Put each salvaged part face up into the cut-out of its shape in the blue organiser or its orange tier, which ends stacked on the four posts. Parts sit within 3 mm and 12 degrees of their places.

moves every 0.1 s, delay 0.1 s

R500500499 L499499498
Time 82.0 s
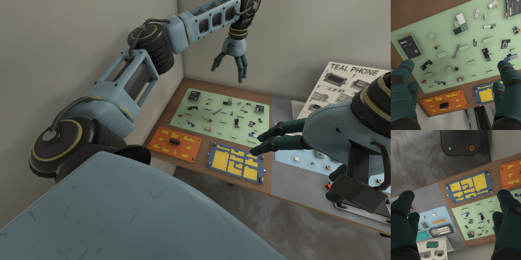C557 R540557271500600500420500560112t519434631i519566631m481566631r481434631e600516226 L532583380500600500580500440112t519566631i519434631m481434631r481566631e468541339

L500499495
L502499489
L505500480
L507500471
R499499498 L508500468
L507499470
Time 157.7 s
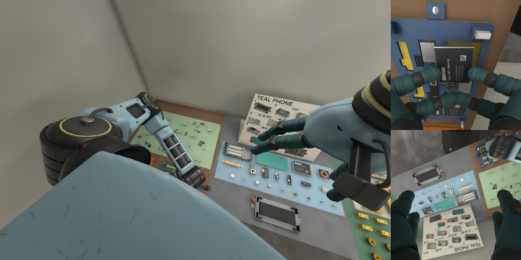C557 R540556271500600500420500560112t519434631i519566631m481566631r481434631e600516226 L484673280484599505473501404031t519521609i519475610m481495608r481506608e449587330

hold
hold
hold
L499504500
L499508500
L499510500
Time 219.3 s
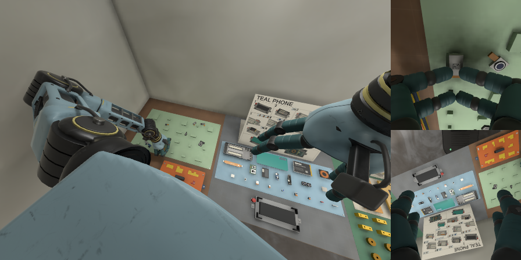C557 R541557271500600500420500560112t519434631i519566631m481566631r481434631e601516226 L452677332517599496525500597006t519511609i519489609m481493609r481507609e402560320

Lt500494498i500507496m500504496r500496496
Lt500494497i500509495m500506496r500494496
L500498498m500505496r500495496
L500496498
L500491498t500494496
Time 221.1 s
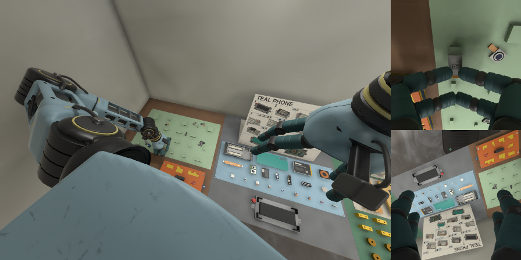C557 R541557271500600500420500560112t519434631i519566631m481566631r481434631e601516226 L453672330517598495526500597006t519510609i519488610m481494607r481506607e400557318

L526489452
L530492445499503500500
L530496447498502500500
L526499453498502500500
L520502465t500495497i500510492e511515508
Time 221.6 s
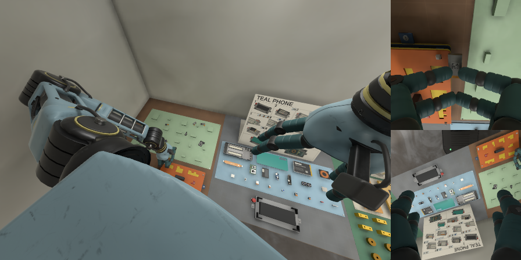C557 R541557271500600500420500560112t519434631i519566631m481566631r481434631e601516226 L463669312516598493528502596005t519510609i519488610m481494607r481506607e401559319

L513504475499501499500
hold
L503502493
hold
L501500498
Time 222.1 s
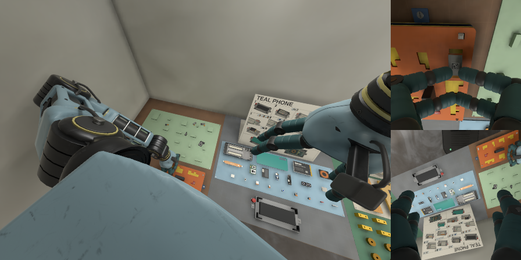C557 R541557271500600500420500560112t519434631i519566631m481566631r481434631e601516226 L467671305517598492529503596005t519510609i519488610m481494607r481506607e404563321

hold
hold
L501504499500500502500
L501507499499500503500
L501509499
L500508499500500502500
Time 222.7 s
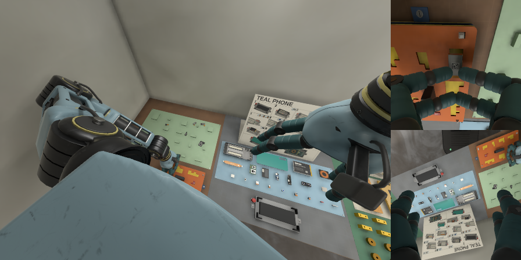C557 R541557271500600500420500560112t519434631i519566631m481566631r481434631e601516226 L467672304516598492529503596005t519510609i519488610m481494607r481506607e405565322

L500507499
L500505499
hold
L500501498
hold
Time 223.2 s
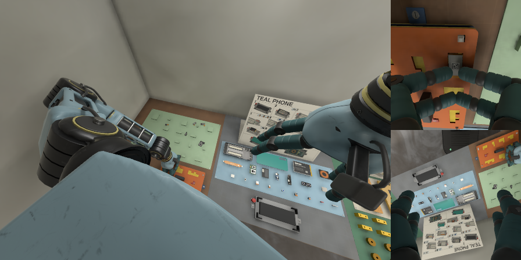C557 R540557271500600500420500560112t519434631i519566631m481566631r481434631e601516226 L467674305514599492529504596005t519510609i519489610m481494607r481506607e406567322

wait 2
Lt500497499i500505497m500502499r500498499
L500499499t500499500i500500501m500499500r500499500
Lt500502500i500498500m500498500r500502500
Lt500505500i500495500m500496500r500504500
Lt500506500i500494500m500496500r500505500
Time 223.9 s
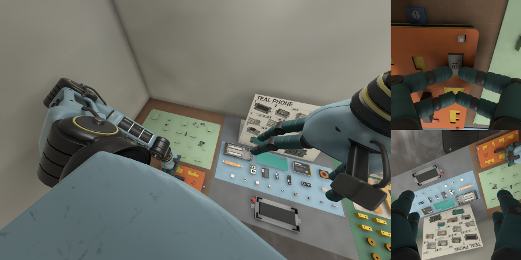C557 R540557271500600500420500560112t519434631i519566631m481566631r481434631e601516226 L467674305514599492529504596006t519510610i519488610m481493608r481506608e406567322

Lt500504500i500496500
Li500499500m500498500
Lt500501500
L500499499
L500496499t500501500
L501492500t500506500i500495499m500492500r500507500
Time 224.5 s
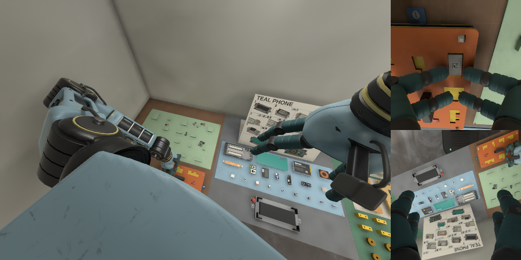C557 R541557271500600500420500560112t519434631i519566631m481566631r481434631e601516226 L467674305514599492529504596016t519516609i519484610m481489608r481511608e406567322

L504488505500496500500t500508500i500493499m500489501r500511501
L508486514500490500500t500506500r500511501
L516487530500479500500m500493501
L524489545501469500500
L531491559501460500500
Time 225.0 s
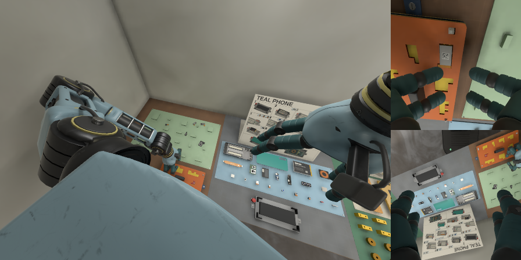C557 R541557271500600500420500560112t519434631i519566631m481566631r481434631e601516226 L470670310515599493517504598029t519523609i519477609m481478609r481522609e405565322

L536492567502454500500
L539493573502450499500e525512516
L540493575502448499500
L541494576502448500500
L541495575502448500500
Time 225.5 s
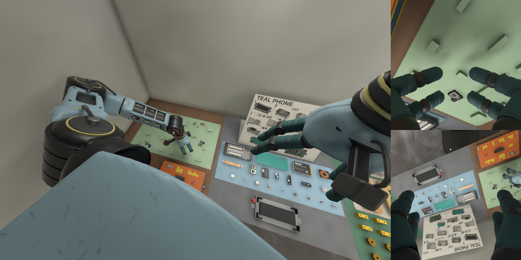C557 R540557271500600500420500560112t519434631i519566631m481566631r481434631e600516226 L484668337515599504457503590030t519523609i519477609m481477609r481523609e412568327

L541497575502448500500
L541498575502448500500
L539499572502450501500e558520513
L537500568502453501500e563517511
L532500559502459501500
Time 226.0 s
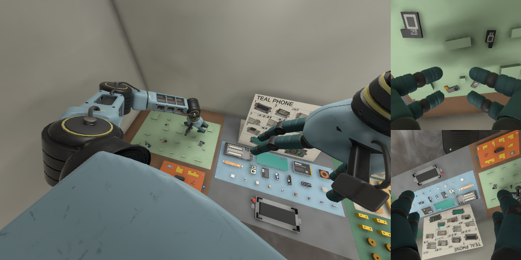C557 R540557271500600500420500560112t519434631i519566631m481566631r481434631e600516226 L499667366508599514409501542030t519523609i519477609m481477609r481523609e430576332

L527500550503465501500
L519501535502474501500
L513503523502483501500
L506503512
L503502505502496500500
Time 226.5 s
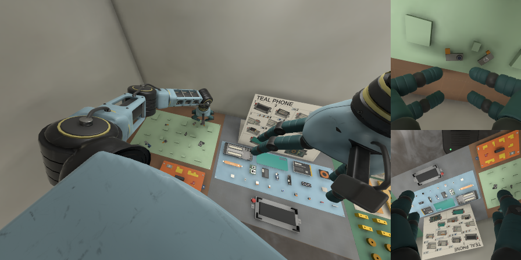C557 R540557271500600500420500560112t519434631i519566631m481566631r481434631e600516226 L508668382500599516400500504030t519523609i519477609m481477609r481523609e449580334

hold
hold
hold
hold
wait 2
L498499499
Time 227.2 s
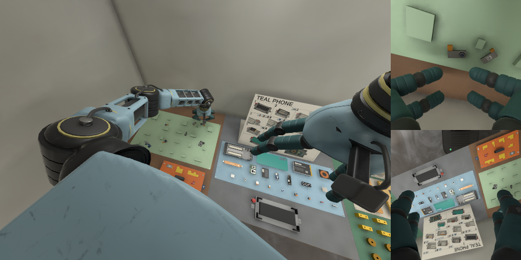C557 R540557271500600500420500560112t519434631i519566631m481566631r481434631e600516226 L508669384500598518400500501030t519523609i519477609m481477609r481523609e452581334

hold
hold
hold
hold
L500506499
L500514499
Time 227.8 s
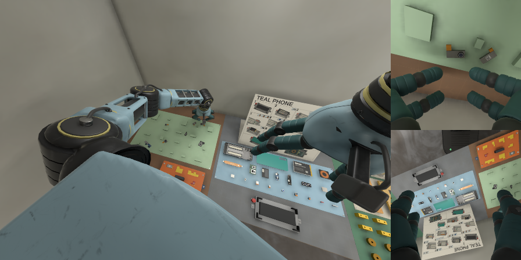C557 R540557271500600500420500560112t519434631i519566631m481566631r481434631e600516226 L508669384500598518400500501030t519523609i519477609m481477609r481523609e452581334

L500522499
L500525500500501500500
L500523500
L500517500t500495500i500505500m500505500r500495500
L500510500
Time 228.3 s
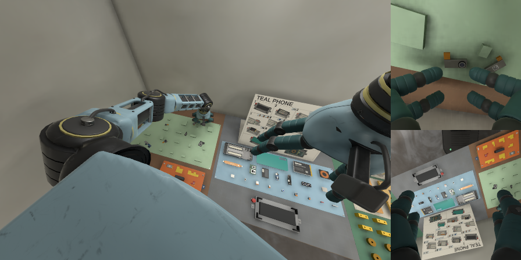C557 R540557271500600500420500560112t519434631i519566631m481566631r481434631e600516226 L508677384500599517400500502030t519523609i519477609m481477609r481523609e456584331

L499505500t500495500i500505500m500505500r500495500
Lt500495500i500505500m500505500r500495500
Lt500495500i500505500m500505500r500495500
Lt500500499i500505500m500505500r500495500
Lt500500499i500500499m500505500r500495500
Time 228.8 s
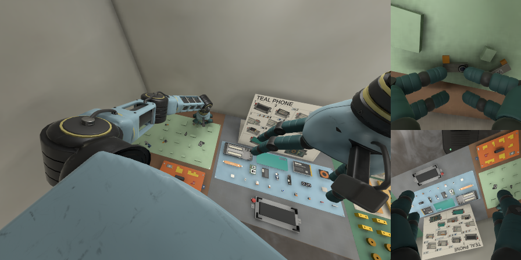C557 R540557271500600500420500560112t519434631i519566631m481566631r481434631e600516226 L508679385500599517400500502018t519517610i519482610m481484609r481516609e459586331

Li500500499m500505500r500495500
Lm500505500r500495500
Lm500505500r500495500
L500500498m500505500r500495500
Lm500505500r500495500
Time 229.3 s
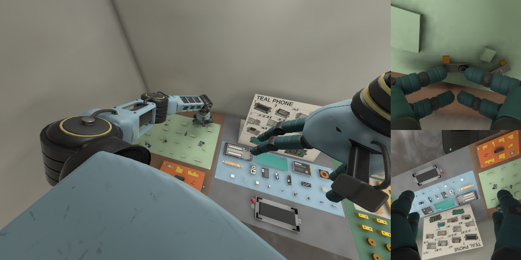C557 R540557271500600500420500560112t519434631i519566631m481566631r481434631e600516226 L508679385500599517400500502019t519517609i519482609m481491609r481509609e459586330

Li500502499m500501499r500499499
Lt500497498i500504498m500502497r500498497
hold
L500498499t500496498i500505497m500503497r500497497
L500495499i500506497m500503498r500497498
L499490499t500495498i500507497m500504498r500496498
L499486499
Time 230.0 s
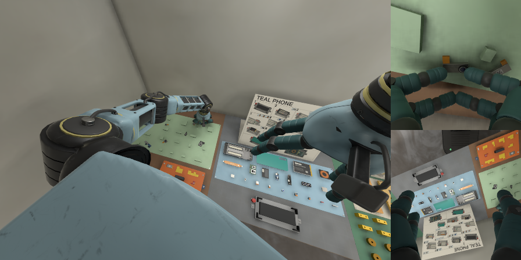C557 R540557271500600500420500560112t519434631i519566631m481566631r481434631e600516226 L508679384500599517400500502018t519517609i519482609m481494607r481506607e459586330

L499488498t500497498i500505497m500502499r500498499
Lt500498499i500505498m500501500r500499500
L500496498i500505497r500499499
Lm500501499
hold
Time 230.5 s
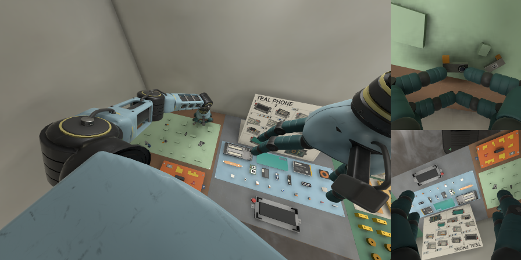C557 R540557271500600500420500560112t519434631i519566631m481566631r481434631e600516226 L508675384500598517400500502018t519517609i519482609m481494608r481507608e456584332

hold
L497496493500505500500
L494494486500511500500
L489493474500522500500
L485493462500533500500m500502499r500498499
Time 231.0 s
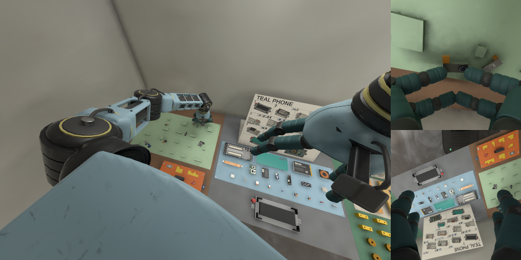C557 R540557271500600500420500560112t519434631i519566631m481566631r481434631e600516226 L507675382501598517400500508018t519517609i519482609m481493608r481507608e453583332

L480494450499544500500t500497498i500506496m500503498r500497498
L476494441499552500500t500496498i500507496
L473494435499557500500m500504497r500496497
L472493432499559500500t500495497i500508495
L472493430498561500500i500509495m500505497r500495497e457478494
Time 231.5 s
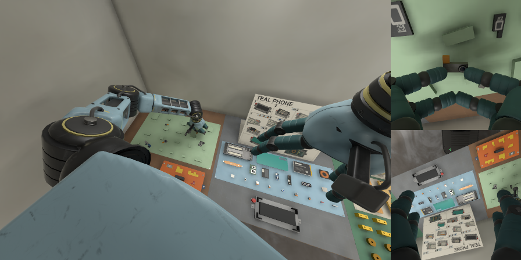C557 R540557271500600500420500560112t519434631i519566631m481566631r481434631e600516226 L500672363511598514423499564018t519517609i519482609m481494608r481506608e434579332

L473493430498561500500
L473493430498561500500m500505497r500495497
L473493431499561500500
L473493431499561500500
L473493431499562500500
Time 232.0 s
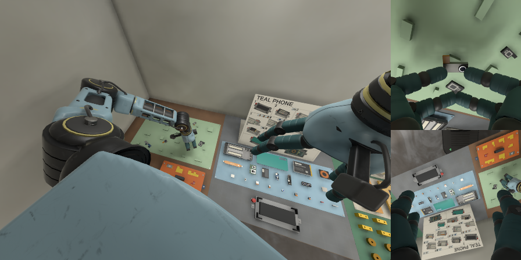C557 R540557271500600500420500560112t519434631i519566631m481566631r481434631e600516226 L489670337517599502492499600018t519517609i519482609m481494608r481506608e419571330

L474493431499562501500
L474493431499562501500
L474493431499561501500
L474493431498561501500e494496497
L474493431499561501500e498500499
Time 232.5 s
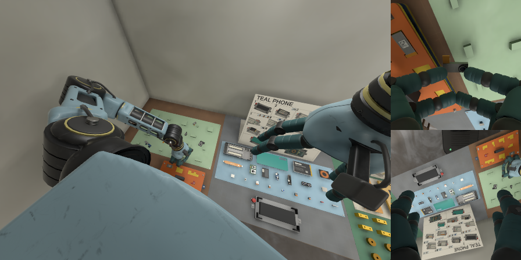C557 R540557271500600500420500560112t519434631i519566631m481566631r481434631e600516226 L479667312512599489567500574018t519517609i519482609m481494608r481506608e412568326

L475494431499561500500e502504500
L476495433499559500500
L476498436499556500500
L479504445499548501500
L483511454499540501500
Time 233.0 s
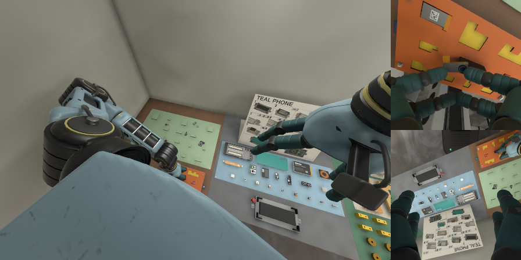C557 R540557271500600500420500560112t519434631i519566631m481566631r481434631e601516226 L469665286500599483600501505018t519517609i519482609m481494608r481506608e412569326

L488514467499529501500
L492514478500519500500
L496509487500510500500
Lt500496498i500507496m500503498r500497498
L499502497t500498499i500505497m500501499r500499499
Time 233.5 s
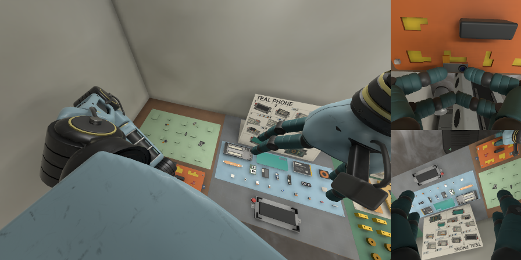C557 R541557271500600500420500560112t519434631i519566631m481566631r481434631e600516226 L465670276494599484596501472018t519517609i519482609m481494608r481506608e417577326

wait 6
L500500499
hold
hold
L500504499502501499500
L499508499504502498500
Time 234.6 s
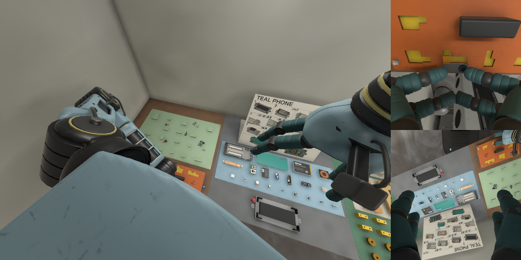C557 R541557271500600500420500560112t519434631i519566631m481566631r481434631e600516226 L464671275494598484596501472018t519517609i519482609m481494608r481506608e417577326

L499510499
L499509499
L499507499
L500505499
L500503499
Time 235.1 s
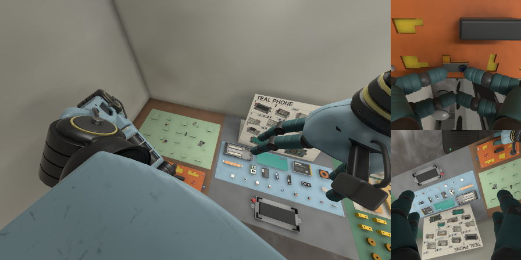C557 R541557271500600500420500560112t519434631i519566631m481566631r481434631e601516226 L464674276495599487595501470018t519517609i519482609m481494608r481506608e418579325

hold
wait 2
Lt500499500i500502499m500501500r500499500
L500499499t500499500i500499500m500501500r500501500
Lt500502500i500498500m500498500r500502500
Lt500505500i500495500m500496500r500504500
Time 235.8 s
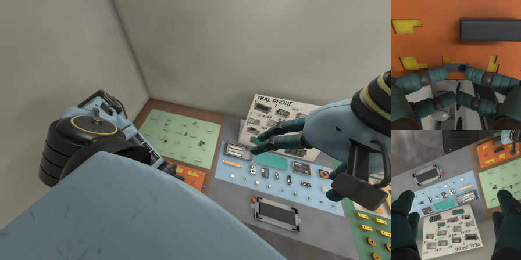C557 R541557271500600500420500560112t519434631i519566631m481566631r481434631e600516226 L464674276495599487595501470019t519517609i519482609m481493608r481507608e418580325

Lt500508500i500493500m500486500r500513500
Lt500504500i500497500m500486501r500513501
hold
Lr500506500
Lr500503500
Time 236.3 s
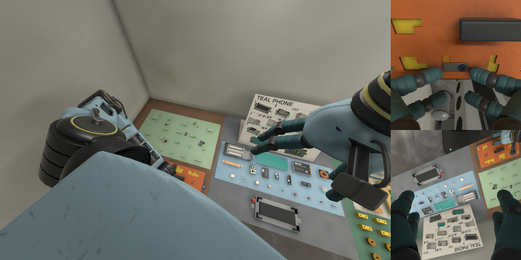C557 R541557271500600500420500560112t519434631i519566631m481566631r481434631e600516226 L464674276495599487595501470029t519523609i519477609m481480609r481520609e418580325

L500496499
L500492500
L501485506
L503481515500501500500t500495500i500505500m500505500r500495500e494483505
L506481533500502500500e492475507
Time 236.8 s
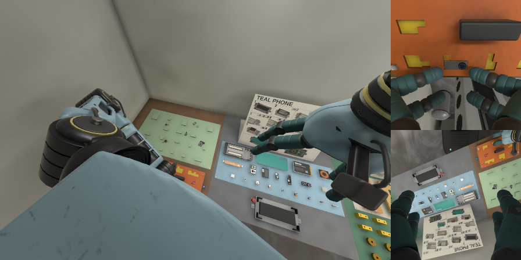C557 R540557271500600500420500560112t519434631i519566631m481566631r481434631e600516226 L464672277495599487595501470029t519523609i519478609m481478609r481522609e417578325

L509483551499504500500t500495500i500505500m500505500r500495500
L512488568499505500500t500495500i500505500m500505500r500495500
L514493580499505500500t500498499i500502499m500502499r500498499
L515497586499505500500t500497498i500505497m500505497r500495497
L516498589499506500500t500499499i500502499m500501499r500499499
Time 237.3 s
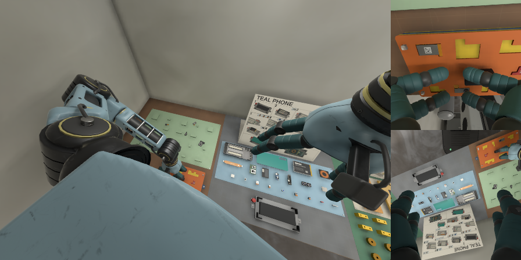C557 R541557271500600500420500560112t519434631i519566631m481566631r481434631e601516226 L468667299494599486594500465015t519516609i519484609m481485609r481516609e414568328

L516499590499506500500t500497499i500504498m500504498r500496498
L517499590499506500500t500501501i500499501m500499501r500501501
L516499587499506500500t500499500i500502500m500502500r500498500
L516499583500505500500t500501501i500499502m500499502r500501502e529501515
L514499573500505500500
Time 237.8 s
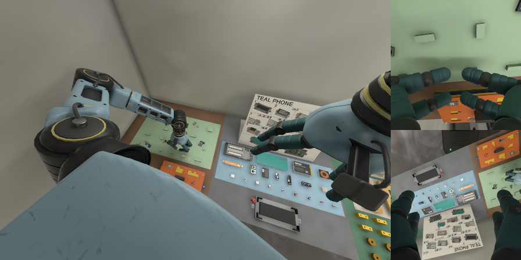C557 R540557271500600500420500560112t519434631i519566631m481566631r481434631e600516226 L474667333493598484591500458011t519514608i519487608m481487608r481513608e418565331

L511500561501504500500i500499501
L508502544501503500500
L506503529501502500500m500499500
L503503515
hold
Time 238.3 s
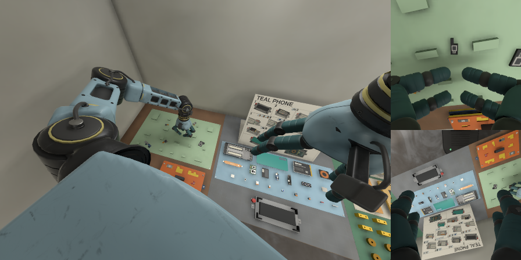C557 R540557271500600500420500560112t519434631i519566631m481566631r481434631e600516226 L478668353492598484589500454012t519514609i519486609m481486609r481514609e428566335

hold
hold
hold
L500507500
L500515500
L500524500
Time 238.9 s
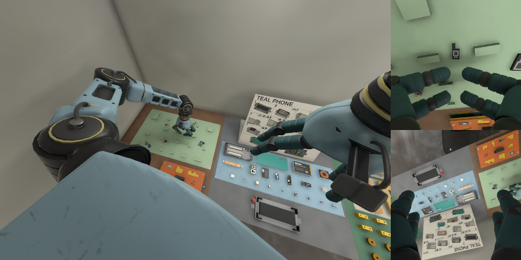C557 R540557271500600500420500560112t519434631i519566631m481566631r481434631e600516226 L479669355492598484588500453012t519514609i519486609m481486609r481514609e429567336

L500527500
L500524499
L500518498t500495500i500505500m500505500r500495500
L499511498
Lt500495500i500505500m500505500r500495500
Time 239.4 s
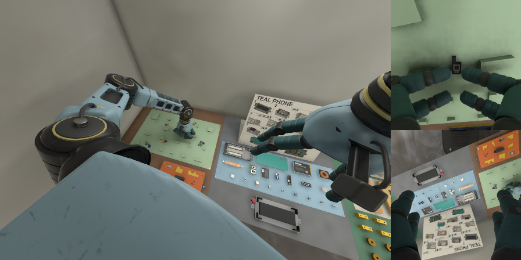C557 R540557271500600500420500560112t519434631i519566631m481566631r481434631e600516226 L478678355492598484589500453009t519513609i519488609m481487609r481512609e433572335

L500502498t500495500i500505500m500505500r500495500
Lt500495500i500505500m500505500r500495500
Lt500501500i500501500m500505500r500495500
L500501499500501500500t500499498i500503497m500501498r500499498
Lt500497496i500506495m500503496r500497496
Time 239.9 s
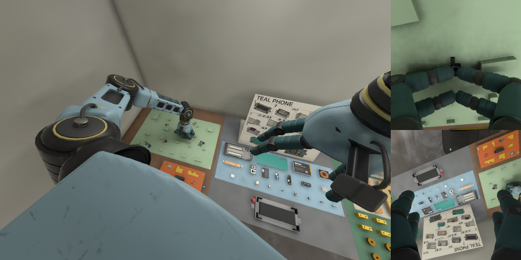C557 R540557271500600500420500560112t519434631i519566631m481566631r481434631e600516226 L478679355492599485588500453002t519509610i519491610m481493610r481506610e434573335

L500500499t500495496i500507494m500505494r500495494
L500498499
L500495499
L500490499r500496497
L500487498
L500488498
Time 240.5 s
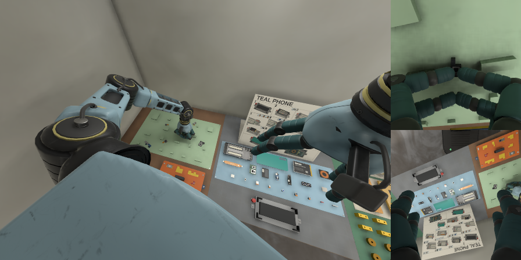C557 R540557271500600500420500560112t519434631i519566631m481566631r481434631e600516226 L478678355492598485588500453002t519509609i519491609m481494607r481506607e433572335

hold
hold
hold
hold
L497496492500504500500
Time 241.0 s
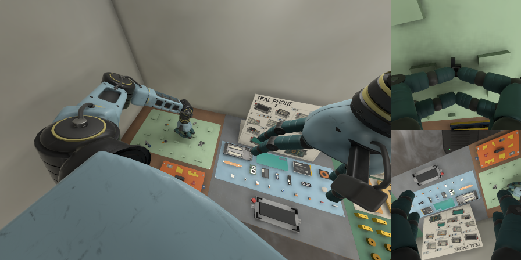C557 R540557271500600500420500560112t519434631i519566631m481566631r481434631e600516226 L478676355492598485588500453002t519509609i519491609m481494607r481506607e432571335

L493493484500510500500
L487490469500520500500
L481490455500529500500
L475489439500540500500
L470490427499547500500
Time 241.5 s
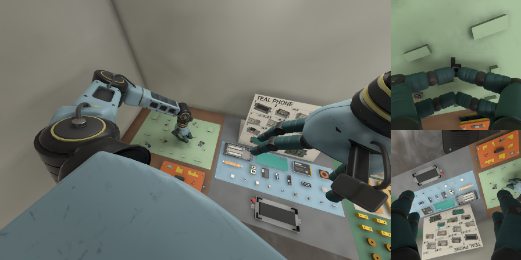C557 R540557271500600500420500560112t519434631i519566631m481566631r481434631e600516226 L474673346489599487576500435002t519509609i519491609m481494607r481506607e427568334

L467490420499552500500e471488489
L466492416498554500500
L467495417498554500500
L468497421498552500500
L472498430499546500500
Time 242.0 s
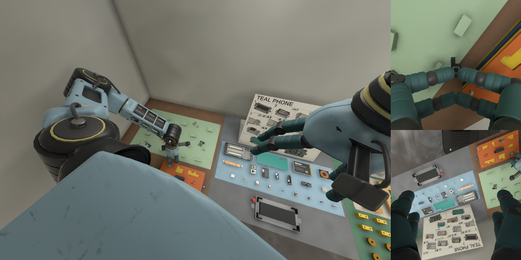C557 R540557271500600500420500560112t519434631i519566631m481566631r481434631e600516226 L461670317483598497517500402002t519509609i519491609m481494607r481506607e416564330

L476499442499538500500e491510490
L483501457499527500500
L489503470499518500500
L494503483499510500500
L497502491500505500500
